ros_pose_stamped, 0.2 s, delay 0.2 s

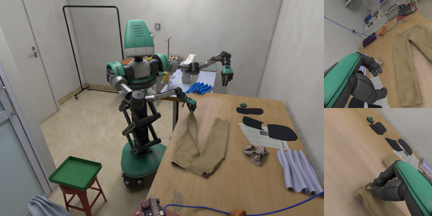R 380 274 886, 4 10 -99, 51 86 10, 0, tips 14 40 126, 23 51 126, 7 52 127, -10 43 56, -22 42 51. L 526 444 1128, 13 -11 -98, -78 61 -17, 35, tips 15 -22 124, 23 -71 126, 6 -72 125, -10 -40 66, -22 -39 59. Base. Camera 1410 -700 1731, -72 48 -51, 56 83 -1
right_pose: {position: {x: 0.3797, y: 0.2737, z: 0.8855}, orientation: {x: 0.264, y: 0.963, z: 0.052, w: 0.007}}
right_gripper: {position: 0.0000}
right_thumb: {thumb_x: 0.0140, thumb_y: 0.0402, thumb_z: 0.1256}
right_index: {index_x: 0.0231, index_y: 0.0512, index_z: 0.1260}
right_middle: {middle_x: 0.0065, middle_y: 0.0519, middle_z: 0.1274}
right_ring: {ring_x: -0.0099, ring_y: 0.0435, ring_z: 0.0556}
right_little: {little_x: -0.0218, little_y: 0.0416, little_z: 0.0507}
left_pose: {position: {x: 0.5259, y: 0.4441, z: 1.1278}, orientation: {x: -0.436, y: 0.896, z: -0.079, w: 0.037}}
left_gripper: {position: 0.0348}
left_thumb: {thumb_x: 0.0150, thumb_y: -0.0218, thumb_z: 0.1245}
left_index: {index_x: 0.0231, index_y: -0.0715, index_z: 0.1255}
left_middle: {middle_x: 0.0063, middle_y: -0.0718, middle_z: 0.1253}
left_ring: {ring_x: -0.0101, ring_y: -0.0403, ring_z: 0.0658}
left_little: {little_x: -0.0217, little_y: -0.0393, little_z: 0.0594}
base: {forward: 0.0000, left: 0.0000, turn_left: 0.000}

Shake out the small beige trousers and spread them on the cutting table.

right_pose: {position: {x: 0.4055, y: 0.3097, z: 0.8727}, orientation: {x: 0.278, y: 0.957, z: 0.078, w: 0.015}}
right_thumb: {thumb_x: 0.0191, thumb_y: 0.0762, thumb_z: 0.1086}
right_index: {index_x: 0.0189, index_y: 0.0332, index_z: 0.1177}
right_middle: {middle_x: 0.0040, middle_y: 0.0321, middle_z: 0.1157}
right_ring: {ring_x: -0.0100, ring_y: 0.0437, ring_z: 0.0554}
right_little: {little_x: -0.0213, little_y: 0.0414, little_z: 0.0509}
left_pose: {position: {x: 0.5259, y: 0.4443, z: 1.1274}, orientation: {x: -0.436, y: 0.896, z: -0.080, w: 0.036}}
left_gripper: {position: 0.0349}
left_thumb: {thumb_x: 0.0150, thumb_y: -0.0219, thumb_z: 0.1245}
left_index: {index_x: 0.0232, index_y: -0.0714, index_z: 0.1255}
left_middle: {middle_x: 0.0068, middle_y: -0.0726, middle_z: 0.1257}
left_ring: {ring_x: -0.0101, ring_y: -0.0403, ring_z: 0.0660}
left_little: {little_x: -0.0212, little_y: -0.0394, little_z: 0.0586}
base: {forward: -0.0001, left: 0.0000, turn_left: 0.000}
